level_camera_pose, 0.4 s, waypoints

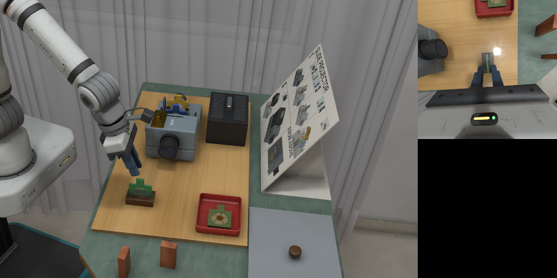R -125 771 876, 33 94 -1, -6 1 -100, 18. Camera 1746, 4 61 79, 100 -7 0
R469693469533594499494501400018

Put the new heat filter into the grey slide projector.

R470701469532595497492500400018
